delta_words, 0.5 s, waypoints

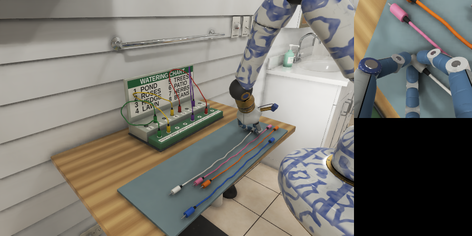R 309 419 810, 41 79 45, -52 61 -60, 12, tips 0 -12 146, 13 7 146, -13 7 146. Base. Camera 446, -1 42 91, 100 1 0

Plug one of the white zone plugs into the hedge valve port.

R left 29 up 54 away 14 tipaway 2 cw 1 tipleft 1 close 12t500503499i493497497m507497497 B500500500
